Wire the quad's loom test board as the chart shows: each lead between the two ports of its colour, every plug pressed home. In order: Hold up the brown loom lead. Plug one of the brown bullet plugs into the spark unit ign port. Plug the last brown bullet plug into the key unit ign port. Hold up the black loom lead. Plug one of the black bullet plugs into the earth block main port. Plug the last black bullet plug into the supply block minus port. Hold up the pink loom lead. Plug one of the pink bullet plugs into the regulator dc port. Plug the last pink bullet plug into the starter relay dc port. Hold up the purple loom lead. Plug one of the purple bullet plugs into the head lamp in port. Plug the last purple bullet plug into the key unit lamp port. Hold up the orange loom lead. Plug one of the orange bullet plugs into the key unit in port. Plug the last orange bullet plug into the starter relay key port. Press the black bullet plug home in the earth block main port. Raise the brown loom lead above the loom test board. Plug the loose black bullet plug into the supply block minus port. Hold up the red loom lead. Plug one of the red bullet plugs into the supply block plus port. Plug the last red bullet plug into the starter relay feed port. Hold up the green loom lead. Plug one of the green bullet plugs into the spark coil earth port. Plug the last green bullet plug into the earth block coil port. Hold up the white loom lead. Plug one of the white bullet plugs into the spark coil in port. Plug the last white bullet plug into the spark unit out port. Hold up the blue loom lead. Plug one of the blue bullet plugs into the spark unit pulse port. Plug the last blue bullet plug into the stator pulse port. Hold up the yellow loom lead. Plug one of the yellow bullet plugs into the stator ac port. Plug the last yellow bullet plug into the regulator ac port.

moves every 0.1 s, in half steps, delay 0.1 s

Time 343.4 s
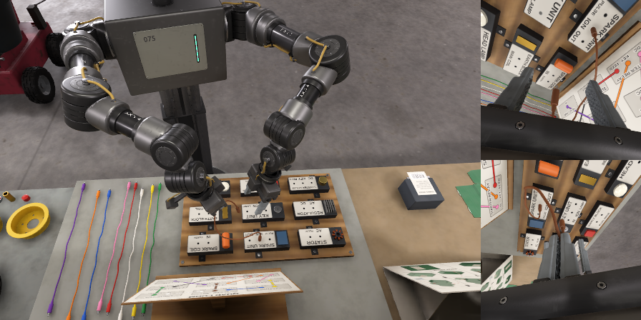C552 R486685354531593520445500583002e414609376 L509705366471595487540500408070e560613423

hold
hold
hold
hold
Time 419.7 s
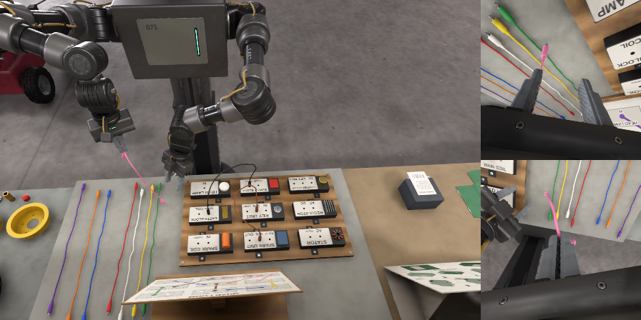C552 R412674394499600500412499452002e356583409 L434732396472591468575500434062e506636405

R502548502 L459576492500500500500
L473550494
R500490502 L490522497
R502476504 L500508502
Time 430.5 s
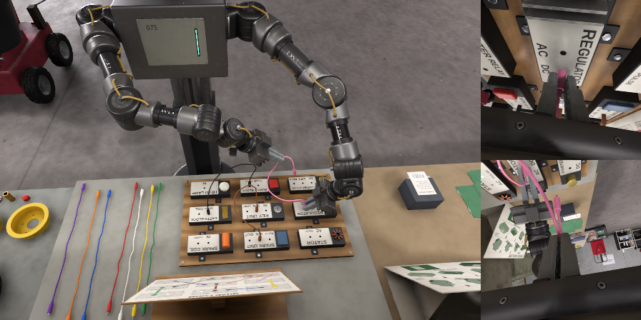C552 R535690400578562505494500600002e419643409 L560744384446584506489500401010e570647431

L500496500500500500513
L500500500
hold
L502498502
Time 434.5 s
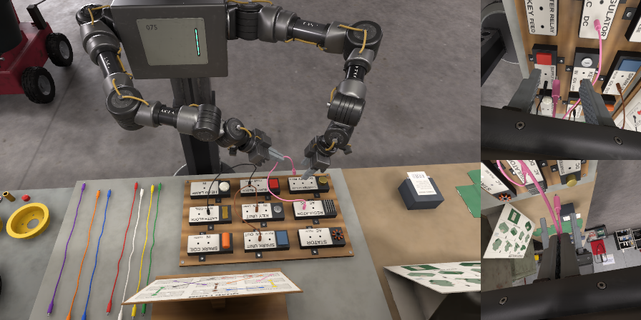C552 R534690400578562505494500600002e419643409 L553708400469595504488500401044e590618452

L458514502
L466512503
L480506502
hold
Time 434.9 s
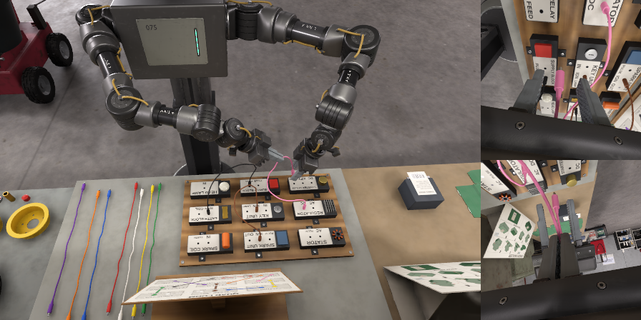C552 R534690400578562505494500600002e419643409 L546711400470595504488500401044e589620450

hold
L500498502498500500460
L500498502498500500460
L500500500500500500460
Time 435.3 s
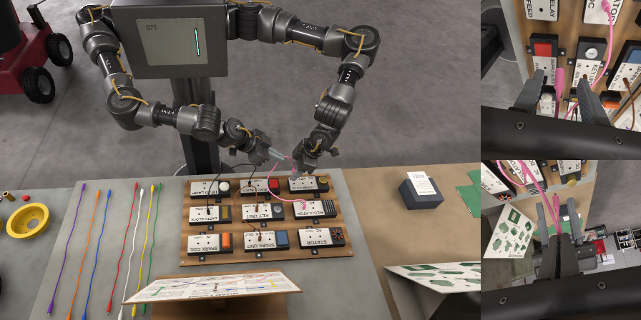C552 R534690400578562505494500600002e419643409 L546711400469595503489499401032e589620450

L498500500500500500467
hold
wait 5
R500500500500500500528
hold
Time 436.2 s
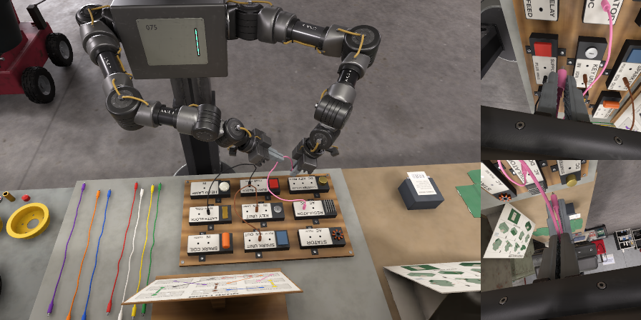C552 R534690400578562505494500600002e419643409 L546711400469595503489499401010e589620450

hold
hold
hold
hold
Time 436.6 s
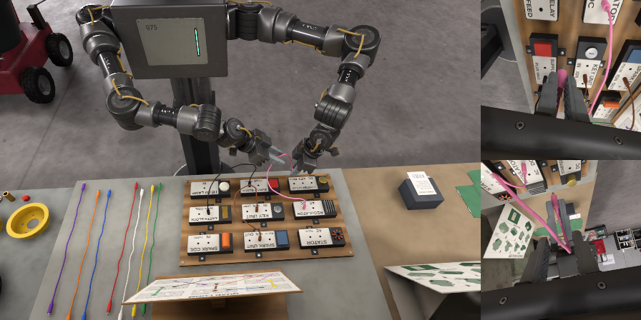C552 R535690400578562505494500600030e419643409 L546711400469595503489499401010e589620450

hold
hold
R488494499 L511502505500494502500
R468484499 L528508516498484504500
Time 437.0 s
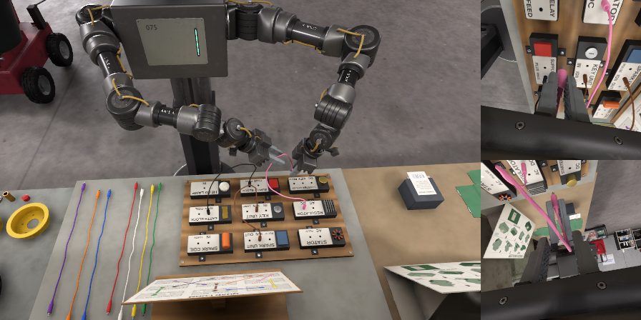C552 R534690400578562505494500600030e418643408 L546711400469595503490499401010e590620451

R440476497494494503514 L553518529497468508500
R413476496483486510500 L580528545497452514500
R405486497470472519500 L593542552498444518500
R411502496456460528500 L589560548498448518500
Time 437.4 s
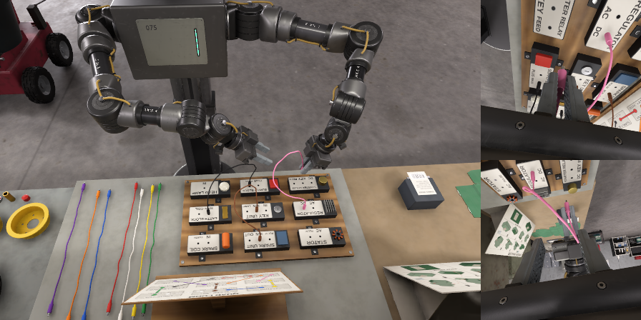C552 R518686399574567504485511598044e405637402 L561717408462592491520499402010e598625470

R423516497451450535500 L568574536497462514500
R425522493453444538500e508412497 L542586520499476508500
R425522491457440538500e512412503 L519580508498488504500
R423520491461438538500e519422508 L506566501
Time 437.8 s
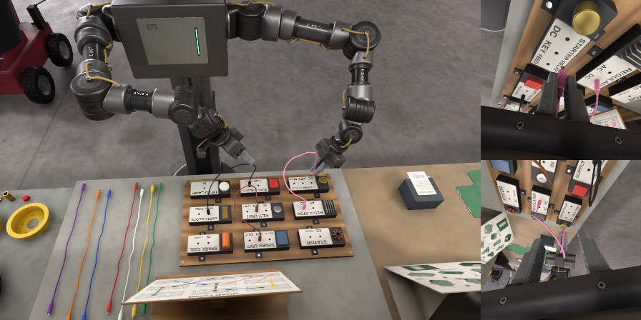C552 R503689398554584503445532577044e405621401 L571733413457589482539500408010e599631476

R421520495465434537500 L500542502500498500500
R423514497469434537500 L498516500
R423516497473432539500 L498504502
R425516497479432538500
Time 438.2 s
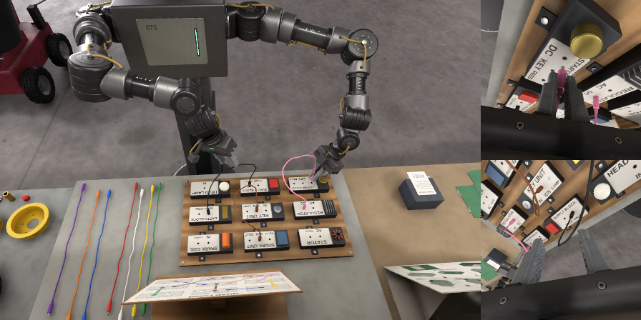C552 R487693397528596502410526535044e409608404 L571738414457589482540500408010e599634474

R415520494483432538500
R399524491489434537500
R381532491493446531500e480472500
R369540492497468516500
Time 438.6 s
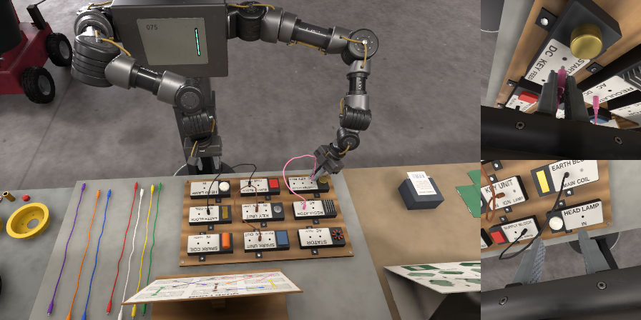C552 R467698395503600500401503489044e410601406 L571739414457588482540500408010e599634474

R361546491499486506500
R359550491
R361550491500500502500
R365550490e386520484
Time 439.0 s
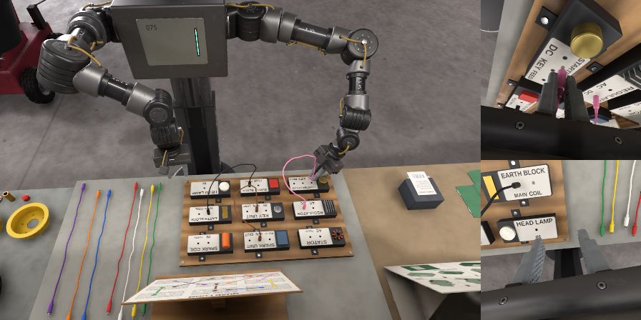C552 R439708393500600499401500483044e388604400 L571738413457589482540500408010e599634474

R367548492e389522492
R365548492e379532499
R363550492e366550506
R361550491e363562516
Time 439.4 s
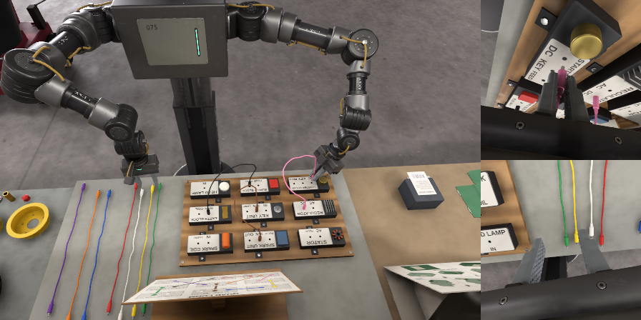C552 R411718391500600500401500483044e363611399 L571739414457588482540500408010e599634474

R363550490e366562528
R363550490e371558540
R365550492500500500500e386548547
R367548492e392546554 Le500502504
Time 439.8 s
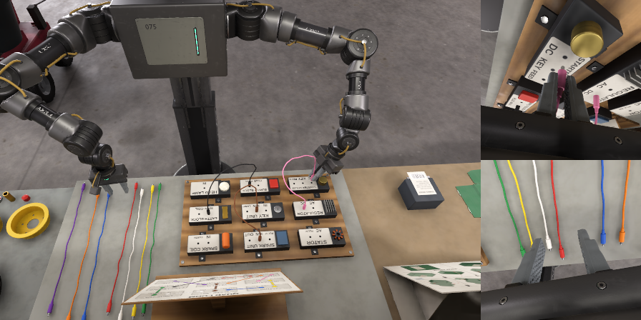C552 R383729389500600500401500483044e336623407 L571739413457589482540500408010e599634474

R367546492
R363550492e413538560
R367548490e427538557
R375544491 Le500496498
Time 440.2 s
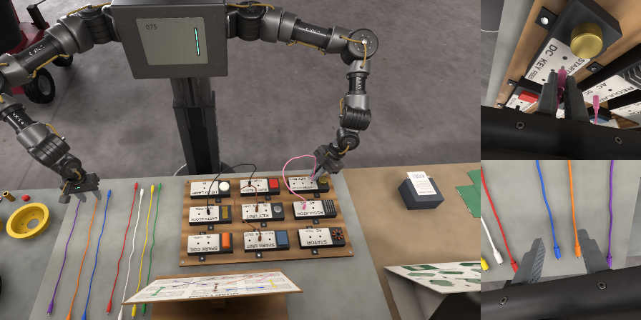C552 R355739387500600500401500483044e318631419 L571738413457589482540500408010e599634474

R397536493
R427526495
R460516498
R484506497
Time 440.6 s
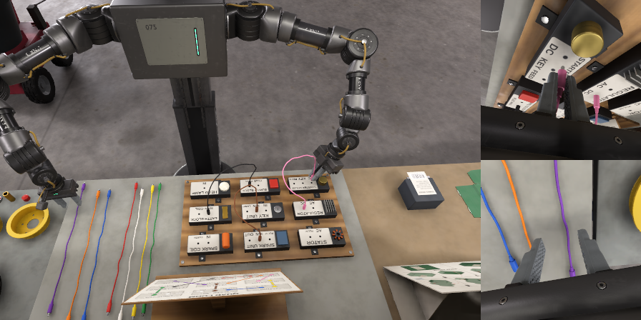C552 R339745386500600500401500483044e312634424 L571738413457589482540500408010e599633474

hold
hold
hold
R502520498500498500480
R502542496500496500500
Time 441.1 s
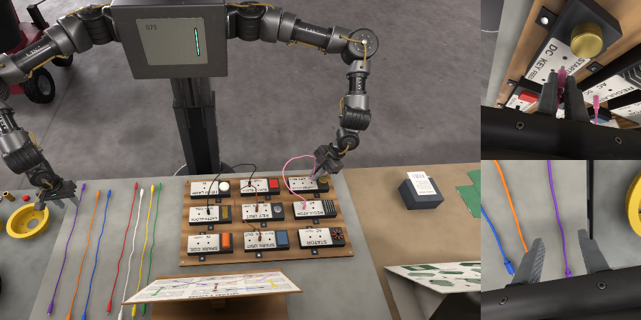C552 R338745386500600500401500483044e313635424 L571738413457589482540500408010e599633474

R501556494502496500500
R501552494500496500500 L500502500
R502542498e512538497 L502512500498500502500
R500528502500500502476e505530506 L504522500
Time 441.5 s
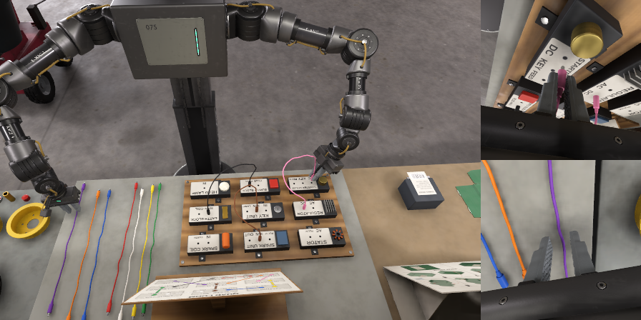C552 R339756385500600500402500480024e317643422 L571739413457588482540500408010e599634473

R500512502 L504526502
R500504500 L502524500
L500524500
L500526500
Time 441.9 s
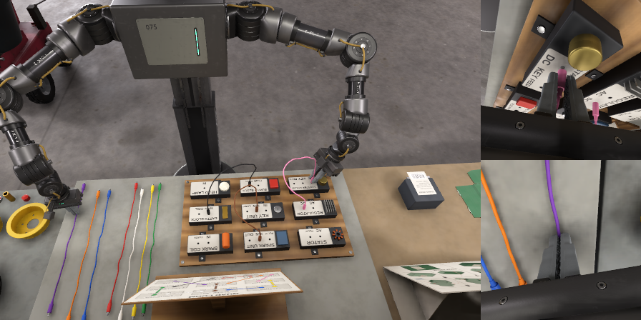C552 R339758385500600500402500480002e317645422 L572743414456588481540500408010e598636472

R500502498500500500500 L500524500
hold
hold
L500504500
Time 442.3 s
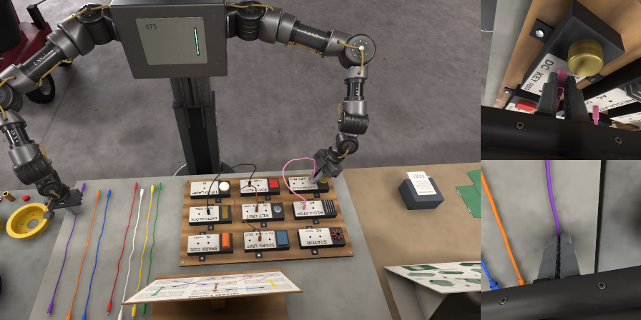C552 R339758385500600500402500480002e317645422 L572744414456588480540499408010e598637471

L500496500
L500494500
hold
hold
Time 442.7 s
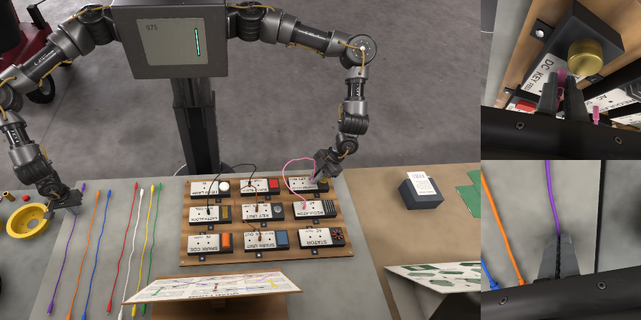C552 R339758385500600501402500480002e317645423 L572744414456588481540500408010e598637471

hold
R500480500 L500498500500500500514
R500452500 L500500500
R500418500500496500500
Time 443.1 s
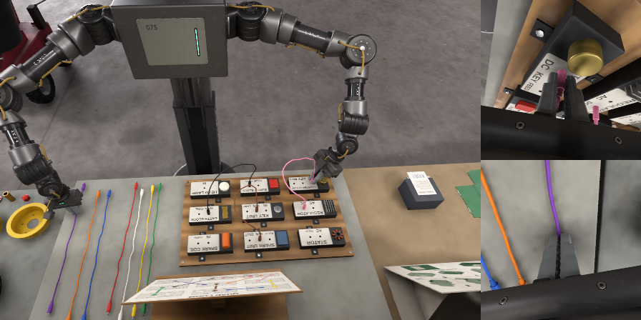C552 R339756385500600500402500480002e315642423 L572744413457588481540500408021e598637471

R500394500500492500500 L500498502
R500374498500488500500 L509480505
R500368500502486500500 L519458508
R500364502502482500500e478418520 L527432512
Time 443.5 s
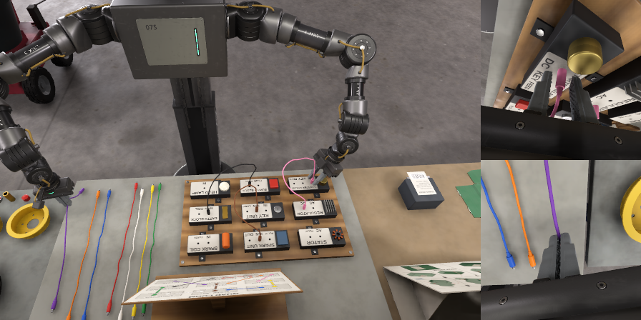C552 R339733385500600499403500474002e309628427 L573742414457588481540500408024e599634474

R498366502502482500500e482420520 L527410512
R498366500502482500500e488426519 L523386512
R500370500502482500500e495424516 L517368509
R500374500502482500500e501418516 L505360506
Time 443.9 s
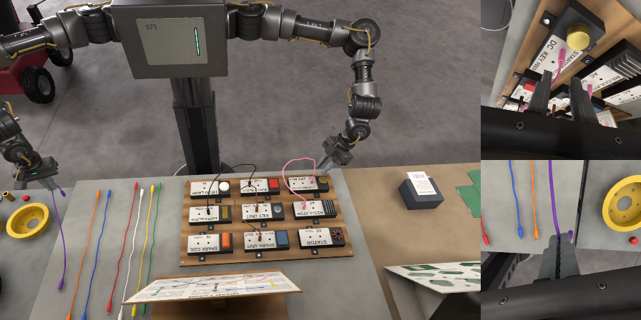C552 R338706385500600499408500462002e306612431 L578722416457588480540499408024e602627485

R500382500500484500500e506414518 L486362501500498500500
R500408500500490500500e507430515 L443394495502494500500
R500434500502494500500 L401428489504490500500
R500452498e509464505 L370464482504488500500
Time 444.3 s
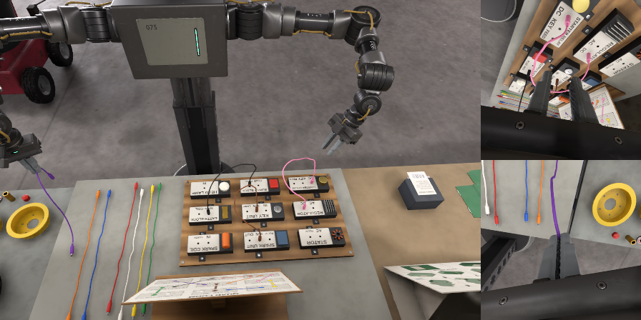C552 R339684385500600499412500453002e307598435 L571697416458588479543499410024e602623491

R500458496e509462507 L359488477502488498500
R506452497e511462507 L355498477502488500500
R520446502e516456505 L356500479502486500500e482484409
R559460509e531456491 L358500481502486500500e474480390
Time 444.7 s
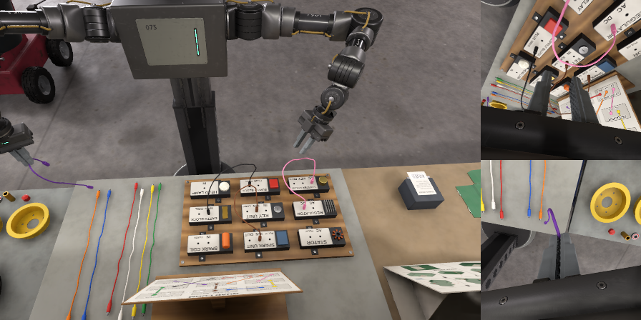C552 R339674385500600500412501453002e309590436 L543694412461589477551500414024e600621477

R598480513e544464472 L357500479502486500500e459480375
R618494513e553476459 L357500479502486500500e441484363
R623496511e558480455 L357500477500486500500e423482354
R622500513e566482452 L358500479500486500500e402480354
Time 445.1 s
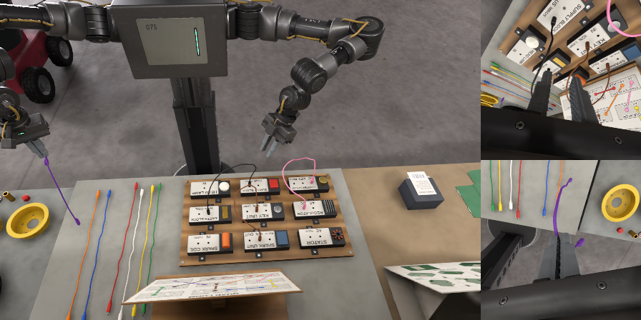C552 R359669388499600500412500453002e320583429 L514694408465590474560500420024e589617449

R622498515 L358500481500486500500e383478356
R624496517 L356500481500486500500
R624494517 L360500481500486500500
R624494515 L360502481502486500500
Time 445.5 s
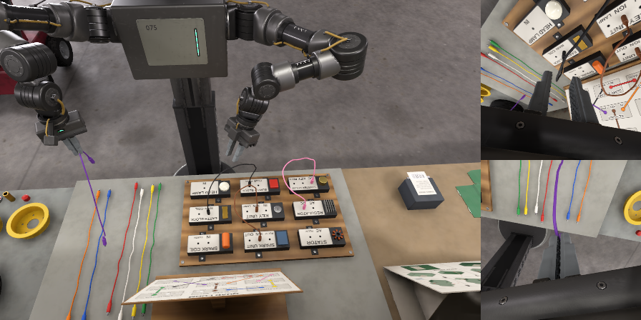C552 R384669390500600500412500453002e336580419 L485694403468590471567500426024e561613421

R620498515 L362510480502486500500e332488415
R606512512 L370532482500490500500e344510436
R585528512 L378560485498492500500
R553550507 L398590487
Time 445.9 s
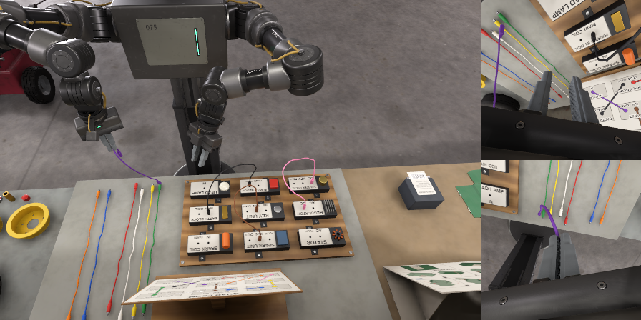C552 R407670393500600501412500453002e354580411 L457699399471591469573500432024e529615407

R522560502e526534476 L415610488500498500540
R504548500 L427624489500500500540
R500522500 L433626490498500500540e434606504
R500494500498500500500 L439618491498500500539e441592509
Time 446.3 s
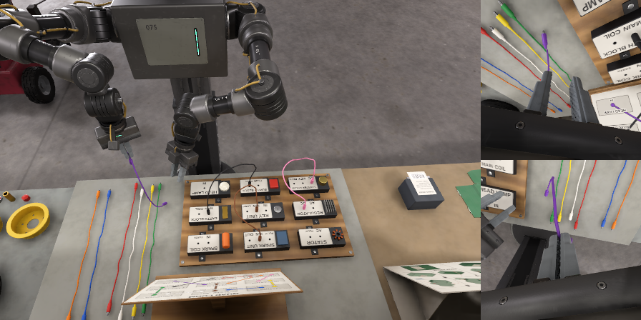C552 R412680394500600501412501453002e357586407 L439722396472591469575500433038e512636405

R500476502 L445606493e445582515
R500474502 L459580496
R500480502 L476556496
R500484500 L489528495
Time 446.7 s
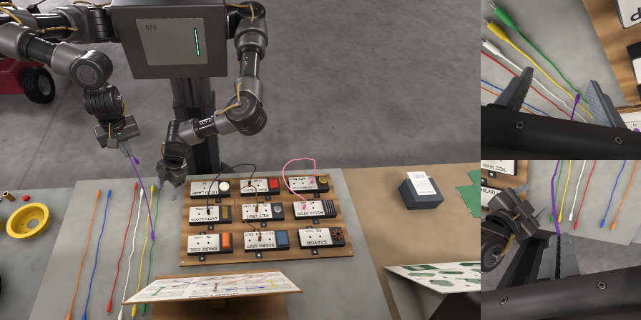C552 R412676394500600500412500453002e357583409 L428741395472591469575500433070e502649408

R500486500
R500492500
hold
hold
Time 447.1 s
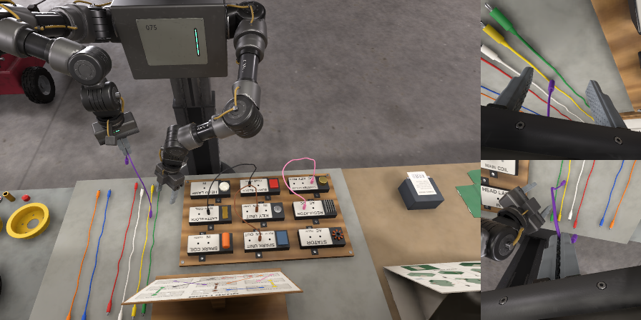C552 R412674394500600500412500453002e357582409 L427743395472591468575500433070e502650408

hold
hold
hold
hold
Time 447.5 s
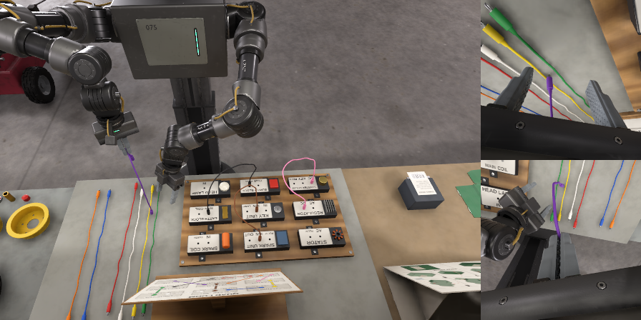C552 R412674394500600500412500453002e357582409 L427743395472591468575500433070e502650408

hold
hold
hold
hold
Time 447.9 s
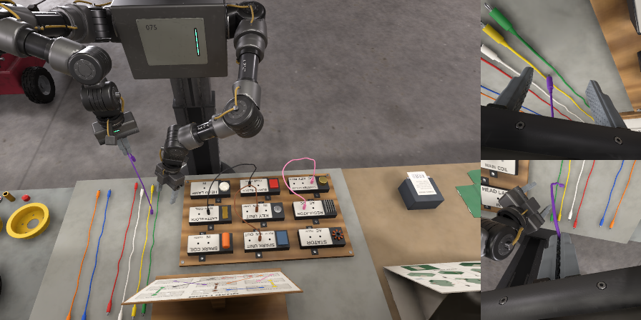C552 R412674394500600500412500453002e357582409 L427743395472591468575500433070e502650408

hold
hold
hold
hold
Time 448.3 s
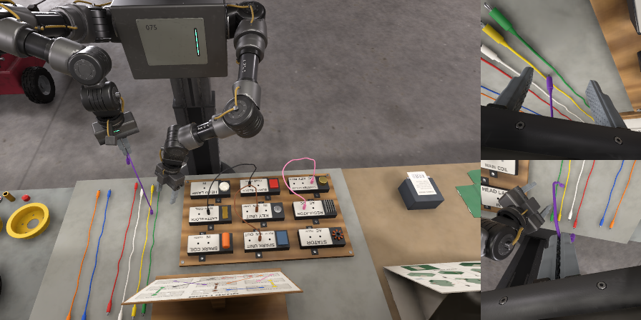C552 R412674394500600500412500453002e357582409 L427743395472591468575500433070e502650408

L487510491498500502474
L472522480496500504500
L461534471494500505500
L455536468493500507500
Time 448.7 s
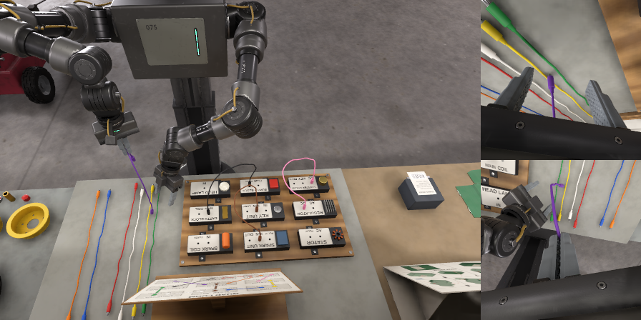C552 R412674394500600500412500453002e357582409 L424746392470590467575500433056e499654409

L457530468e463524513
L463524469496500504500e463516511
L469516471e465510509
L476514478498500500460
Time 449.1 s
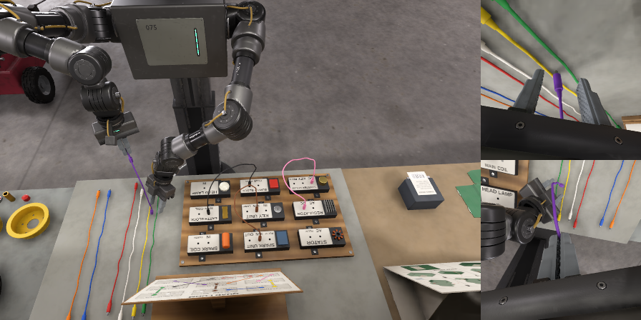C552 R412674394500600500412500453002e357582409 L415752385468588464575500434044e491658412

L487506487500500500460
L495502494500500500460
L500498498500500500471
hold
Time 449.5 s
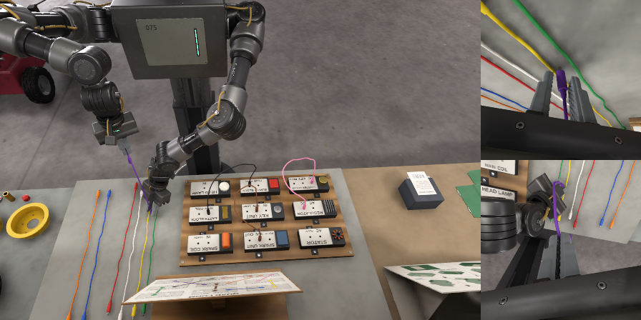C552 R412674394500600500412500453002e357582409 L413754383468588464575500433011e489659413

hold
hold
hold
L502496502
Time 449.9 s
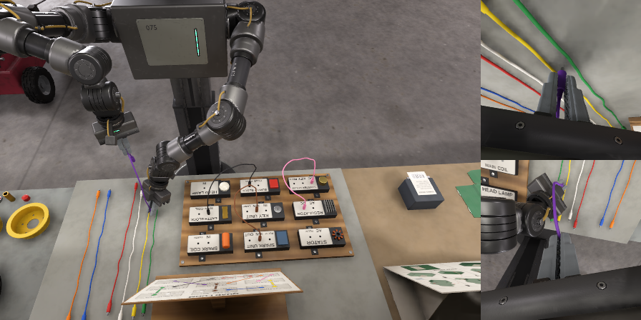C552 R412674394500600500412500453002e357582409 L413754383468588464575500433010e489659413

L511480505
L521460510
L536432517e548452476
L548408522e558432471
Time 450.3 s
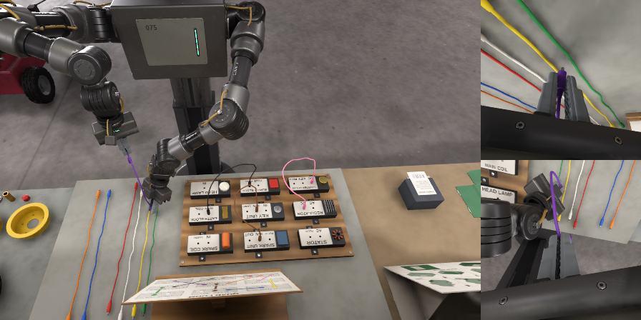C552 R412674394500600500412500453002e357582409 L416748384468588464575500434011e495654410

L555388525500500500500e564422472
R502500502500502500500 L559382529e564414476
R508502503504512498500 L563380532e563410482
R516506505508524495500 L568388540500502500500e561410490
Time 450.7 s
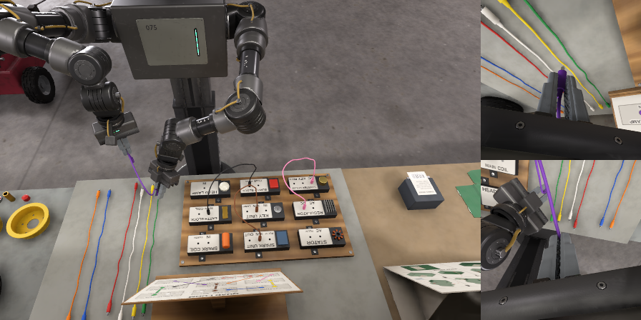C552 R412674394500600500411500454002e357582409 L427725390467587463575500434010e508636405

R527514508511542493500 L575406555500506500500
R537518511515558491500 L583428575502512498500
R545520514521570490500 L589458590502516498500
R549522514525576492500 L589490598500518500500
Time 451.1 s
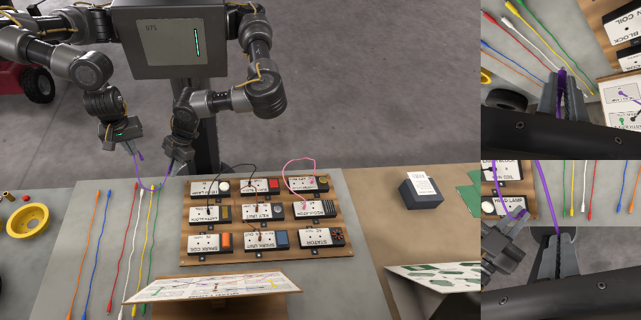C552 R418677396507599508401508486002e357589406 L443707402465587465571500429010e523624405

R549524514528576495500e508544481 L580534585500518500500
R549524514530576497500 L566574562502514500500
R545522512528570499500 L540600522502508500500e580618539
R539520511528562499500 L523610488e571618548
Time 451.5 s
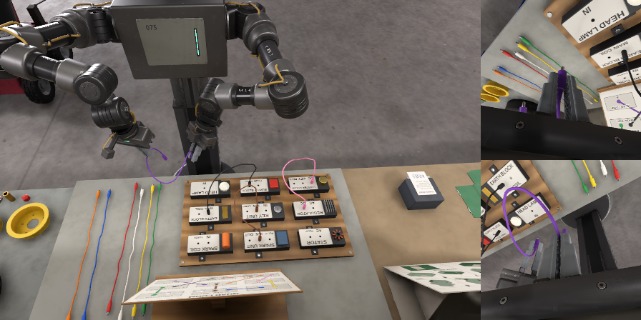C552 R428682399518596521409508541002e359599402 L458716418462587470563500422010e539639411

R529512509522546500500 L515598463
R519508506514530501500 L516580454
R509504505506514501500 L514556457
L511538469
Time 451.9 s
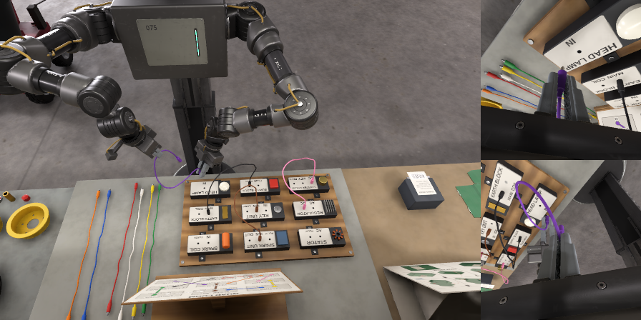C552 R434685400525593528425501566002e359604401 L461735410462587470562500422010e549655419

L506520481
hold
hold
hold
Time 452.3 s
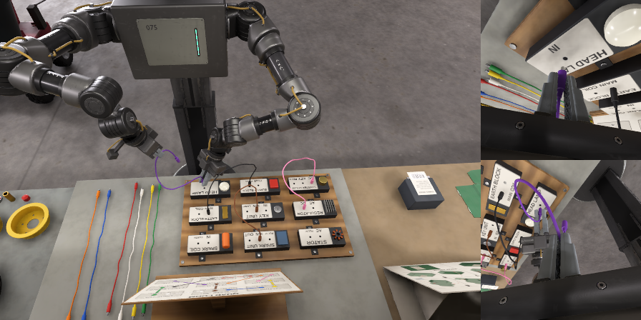C552 R434685400525593528425500566002e359604401 L462738407461587470562500422010e550656420

hold
hold
hold
hold
